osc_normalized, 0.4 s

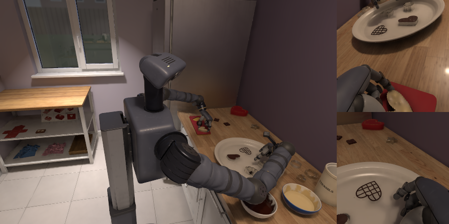R 664 -20 61, -27 45 -85, 85 52 0, 53, tips 15 0 125, 15 93 125, 6 44 74, -10 41 66, -21 39 59. L 545 385 15, -27 -16 -95, -53 85 0, 39, tips 15 -8 125, 15 -80 125, 7 -45 63, -10 -43 56, -22 -42 51. Base. Camera -139 -650 764, 32 83 -45, 94 -35 2

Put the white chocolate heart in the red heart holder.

[-0.183, 0.184, 0.018, -0.005, 0.005, 0.460, -0.11, 0.000, 0.000, 0.000, 0.000, 0.000, 0.000, 0.000, 0.000, 0.000, 0.000, 0.000, 0.000, 0.000, 0.000, 0.000, 0.000, 0.000, 0.000, 0.000, 0.000, 0.000, 0.50, 0.000, 0.000, 0.000, 0.000, 0.000, 0.000, 0.000, 0.000, 0.000, 0.000, 0.000, 0.000, 0.000, 0.000, 0.000, 0.000, 0.000, 0.000]
